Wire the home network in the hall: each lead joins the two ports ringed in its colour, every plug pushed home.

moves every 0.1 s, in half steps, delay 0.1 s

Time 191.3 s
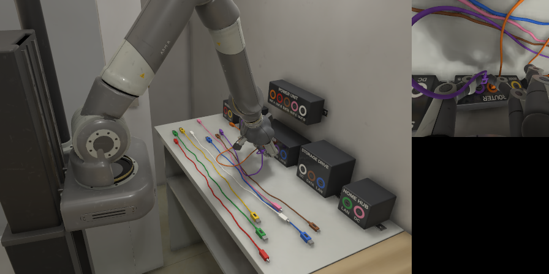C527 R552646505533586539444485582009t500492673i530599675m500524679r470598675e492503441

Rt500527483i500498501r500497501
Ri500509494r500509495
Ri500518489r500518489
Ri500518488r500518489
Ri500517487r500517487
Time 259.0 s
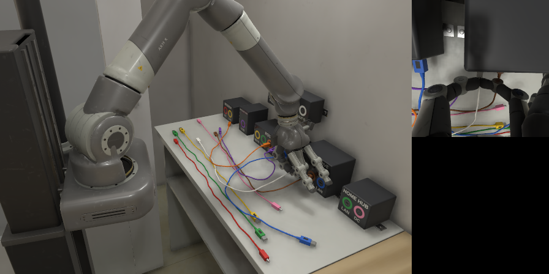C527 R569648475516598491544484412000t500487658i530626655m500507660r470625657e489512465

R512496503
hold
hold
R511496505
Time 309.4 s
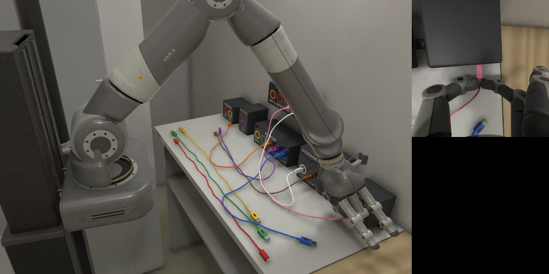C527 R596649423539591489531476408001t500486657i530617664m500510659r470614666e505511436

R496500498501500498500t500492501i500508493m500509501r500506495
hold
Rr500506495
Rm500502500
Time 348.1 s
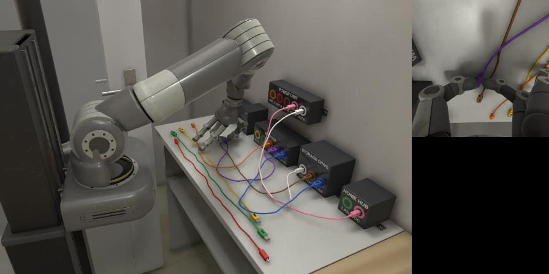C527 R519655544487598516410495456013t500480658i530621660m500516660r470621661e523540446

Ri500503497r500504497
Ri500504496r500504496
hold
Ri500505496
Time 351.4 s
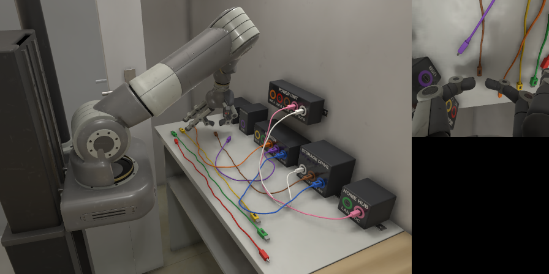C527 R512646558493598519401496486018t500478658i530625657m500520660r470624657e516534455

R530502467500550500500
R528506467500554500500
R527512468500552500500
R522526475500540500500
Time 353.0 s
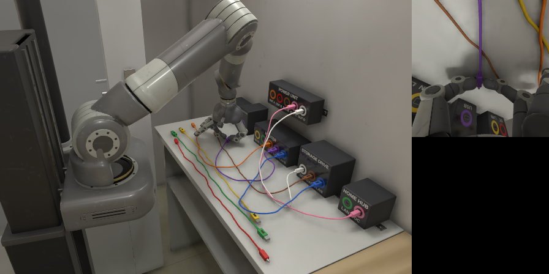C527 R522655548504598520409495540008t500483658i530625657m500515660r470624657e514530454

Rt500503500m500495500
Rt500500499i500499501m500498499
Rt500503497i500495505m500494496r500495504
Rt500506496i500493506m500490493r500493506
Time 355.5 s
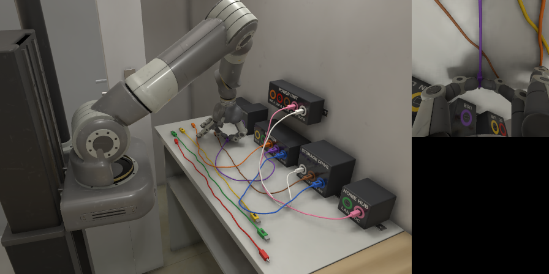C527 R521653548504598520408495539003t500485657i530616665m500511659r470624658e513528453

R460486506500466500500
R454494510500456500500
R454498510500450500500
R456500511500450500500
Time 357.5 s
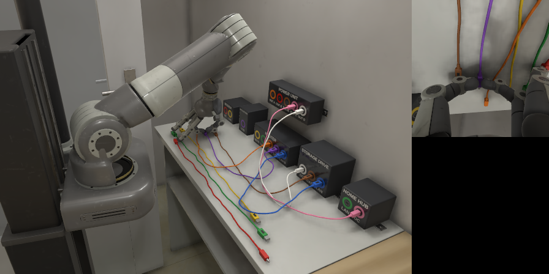C527 R498655561489598518405495469003t500485657i530615665m500511659r470625657e515540463

Rt500491501i500510491m500511501
Rt500495501i500505495m500506501r500501499
Rt500499500i500505495m500501500
hold
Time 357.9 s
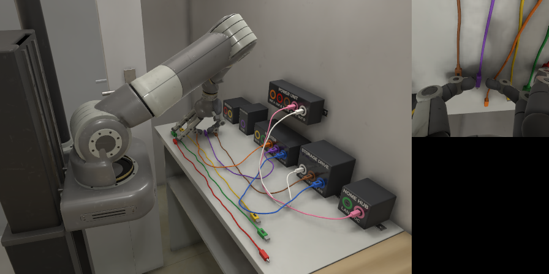C527 R498655561489598518405495469021t500477658i530621660m500521660r470624658e515540463

Ri500505496m500498500
Rm500499500
hold
Ri500501499
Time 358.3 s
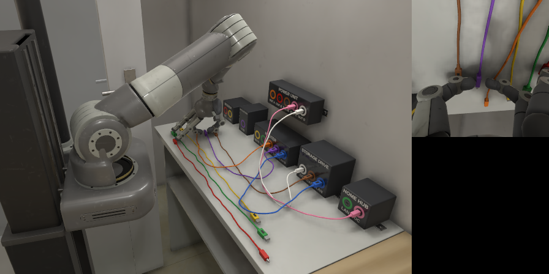C527 R498655561489598518405495469019t500478658i530625657m500520660r470624658e515540463

R500498500
R500486500
R503472499
R512464497500502500500
R523464497500506500500
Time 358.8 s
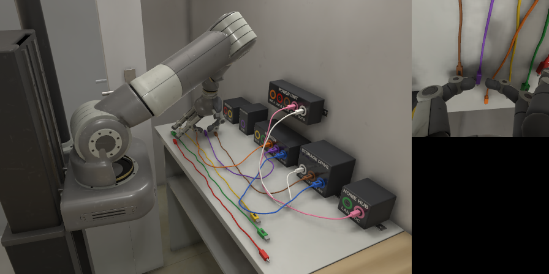C527 R498651561490598518405496469019t500478658i530624657m500520660r470624658e515537461

R537472495500508500500
R545484494500510500500
R540492494498508499500
R528494497498504499500
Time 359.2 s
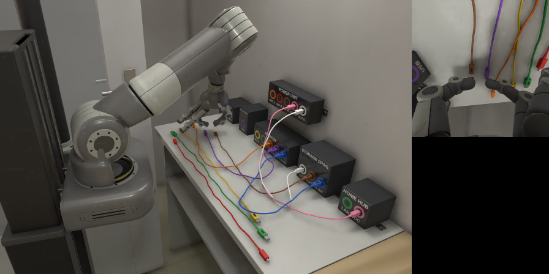C527 R507646560491598519403496476019t500478658i530624657m500520660r470624658e515535458

R516496498500502500500
R510500498
hold
R500500500
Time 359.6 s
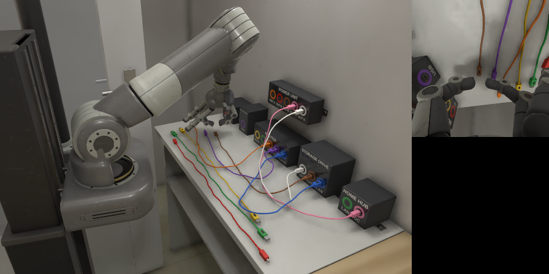C527 R510645560491598519403496477019t500478658i530624657m500520660r470624658e516536457

hold
hold
R499518493500502500500
R500538485
R503546484
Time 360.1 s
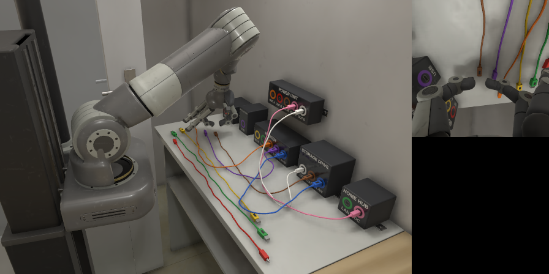C527 R510648559491598518403496478019t500478658i530624657m500520660r470624658e517537457

R503542484
R500534489
R500524496
hold
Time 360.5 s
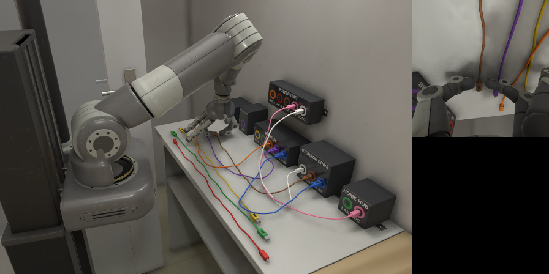C527 R510657556491598519403495478019t500478658i530624657m500520660r470624658e518540458

R500502500
hold
hold
Rt500504501m500495500r500501499
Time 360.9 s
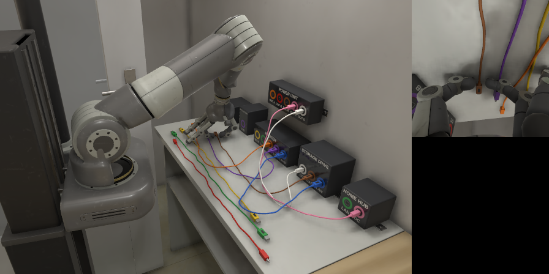C527 R510658556491598519403496478018t500478657i530624657m500520660r470624658e518540458

hold
Rt500504501m500495500
Rt500504500m500495500
Rm500495500
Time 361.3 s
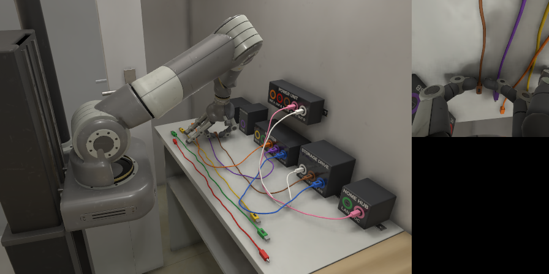C527 R511658556491598519403496478009t500482658i530624657m500515660r470623659e518540458

Rt500503500m500495500
Rt500504500m500495500
Rm500495500
Rt500504500m500495500
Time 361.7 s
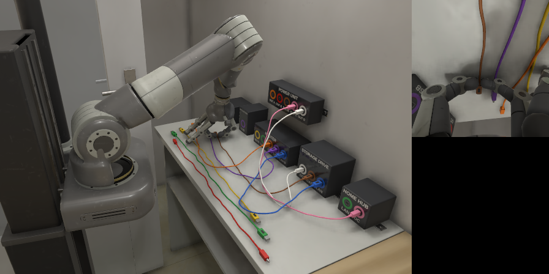C527 R510658556491598519403496478000t500486658i530624657m500509660r470623659e518540458

Rt500502499m500494497r500501499
Rt500510494i500496503m500482489r500498501
Rt500517488i500493506m500472479r500495504
Rt500520487i500493506m500470476r500493506
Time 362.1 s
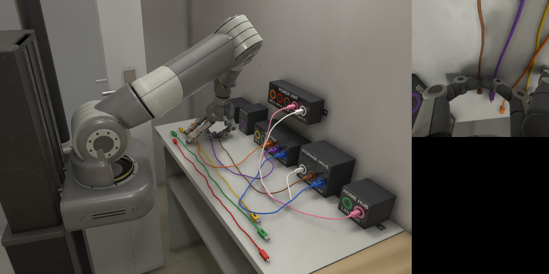C527 R510658556491598519403496478000t500487658i530622659m500507661r470619662e518540458

Ri500492506r500494505
Rt500518488i500492506m500471478r500495503
Rt500519487i500492506m500470476r500496503
Ri500492506m500471477r500498501
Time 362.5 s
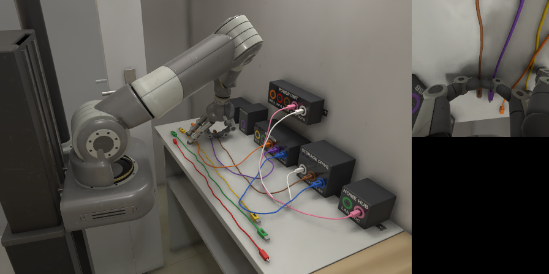C527 R510657556491598518403495478000t500487658i530618663m500507661r470609669e518540458

Rt500517489m500473480r500501499
Rt500515491i500492506m500476483r500501499
Rt500512492m500479486r500499500
Rt500510494i500494505m500482489
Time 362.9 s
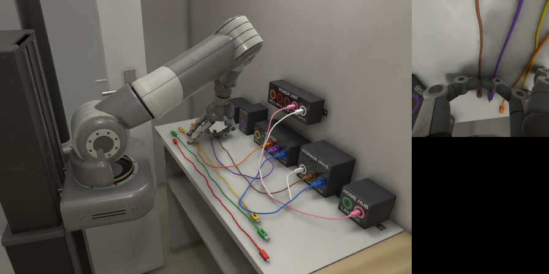C527 R510657556490598518403494478000t500487658i530616664m500507661r470609669e518540458

Rt500509494i500507494m500484490r500508494
Ri500513488r500517487
Ri500510491r500516487
Ri500509491
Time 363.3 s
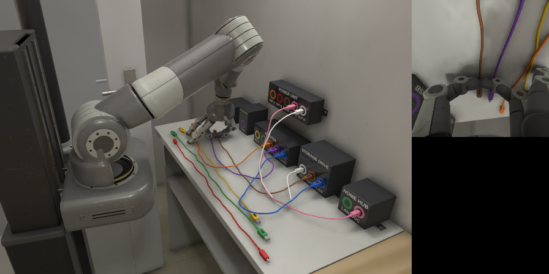C527 R510657556491598518403495478000t500487658i530622659m500507661r470620661e518540458

Ri500504496
Ri500502498
Ri500501499
hold
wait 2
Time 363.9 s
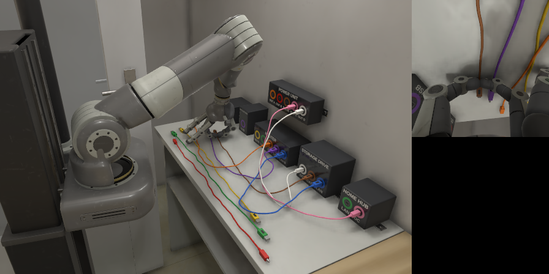C527 R510657556491598519403496478000t500487658i530623659m500507661r470626655e518540458

R501482498
R500460496500502500500e497480483
R500438491500506500500e491464476
R501426483498510499500e485452471
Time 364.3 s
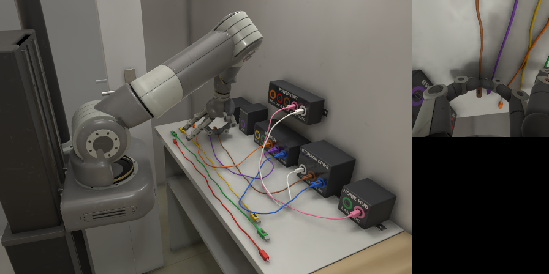C527 R510650555492598519402496480000t500487658i530623659m500507661r470626655e517535455

R501420478498518499500
R504422476496528498500
R507424470496536500500
R511426466496540500500
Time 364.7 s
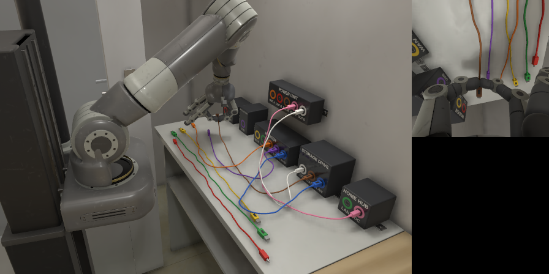C527 R511632549497598518400496500000t500487658i530623659m500507661r470626655e511522447

R519432458494544499500
R524436456494546499500
R527442451493548501500
R531446446493548501500e467460465
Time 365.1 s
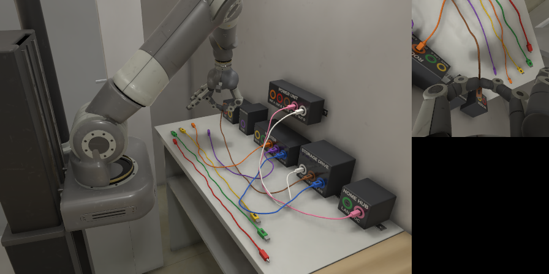C527 R516618539503599514406497535000t500487658i530623659m500507661r470626655e502510440

R534450445493548501500
R535452446495550502500
R538454445495548502500
R542458442495546502500
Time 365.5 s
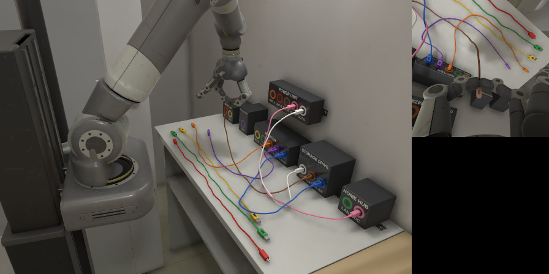C527 R524607527506599509426498568000t500487658i530623659m500507661r470626655e494502432

R547466444495544502500
R554476448494540504500
R564490454494536504500
R571504464497530503500
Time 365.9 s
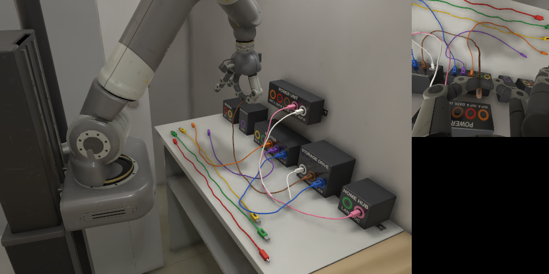C527 R537601515505600504451499587000t500487658i530623659m500507661r470626655e491500429

R569516483497522501500
R562520499497512501500
R546516510
R529512509501502498500
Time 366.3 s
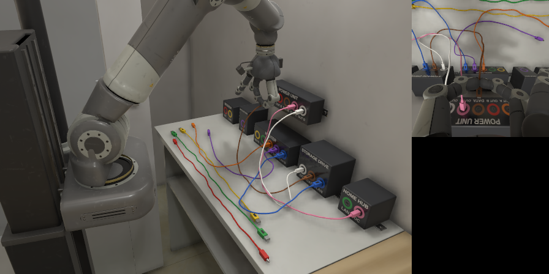C527 R550605514504600502461500592000t500487658i530622659m500507661r470626655e499505431

R515506505
R507502503
R504500502
hold
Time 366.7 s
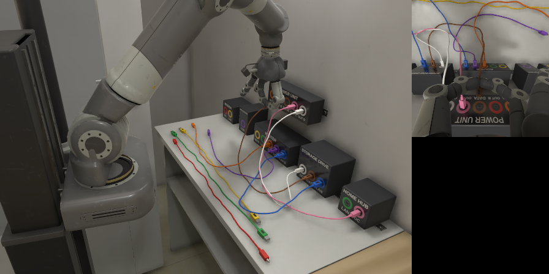C527 R552606514505600502462500592000t500487658i530622659m500507661r470626655e500507432

hold
R500500500
R504500502
R516502507504496502500
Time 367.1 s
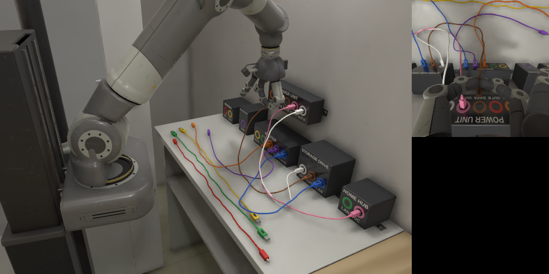C527 R553606515505600502462500592000t500487658i530622659m500507661r470626655e500507432

R527502512505492502500e528524497
R530502511505494502500
R525502509
R516500509
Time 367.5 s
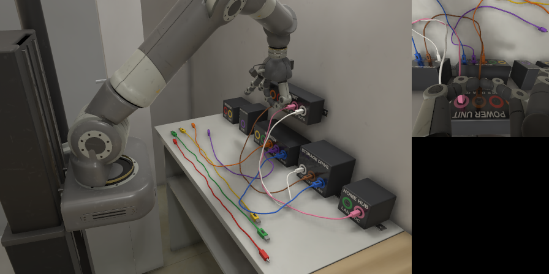C527 R558606517503600506458496591000t500487658i530622659m500507661r470626655e505511432

R512498508
R509498504
R509498504
R511496505500496500500
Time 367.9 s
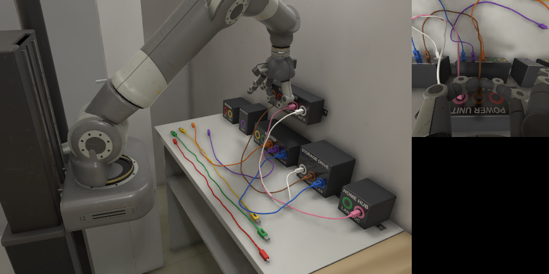C527 R560606518503600506458496591000t500487658i530622659m500507661r470626655e506512434

R513496506500494500500
hold
R512494503
hold
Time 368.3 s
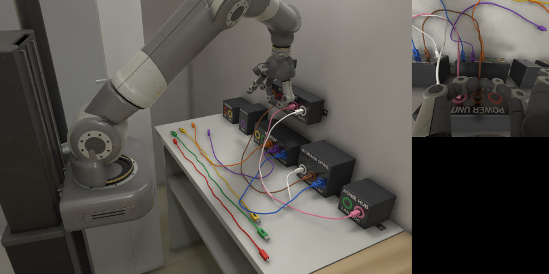C527 R560606519502600505456496590000t500487659i530623659m500507661r470626655e507513434

hold
R515494507
R518494508
R521494507
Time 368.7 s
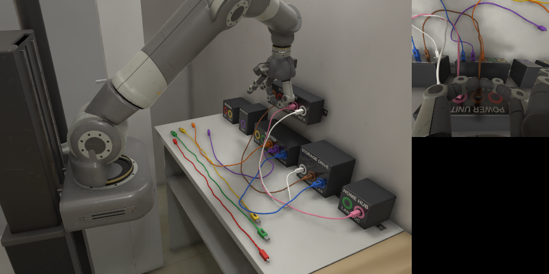C527 R560606519502600505456496590000t500487659i530623659m500507661r470626655e507513435

R523494508
R523494508
hold
hold
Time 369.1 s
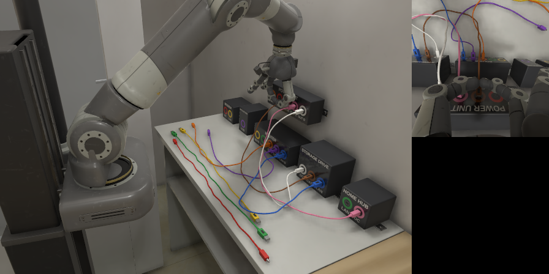C527 R561605519502600505457496590000t500486659i530623659m500507661r470626655e507514435

hold
hold
hold
R519498511
R523498513
